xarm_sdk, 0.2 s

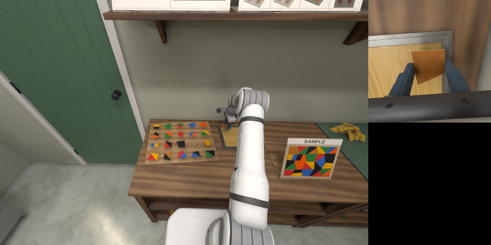R 738 -134 837, 6 1 -100, 100 7 7, 48. Base. Camera 6 153 1568, 72 2 -70, 3 -100 0
arm.set_servo_cartesian([738.4, -133.7, 836.5, 176.3, -0.4, 94.3])
arm.set_gripper_position(370)
base.move(0.0, 0.0, 0.0)

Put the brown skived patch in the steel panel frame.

arm.set_servo_cartesian([738.6, -134.7, 818.2, 176.3, -0.4, 94.2])
arm.set_gripper_position(343)
base.move(0.1, 0.0, 0.0)
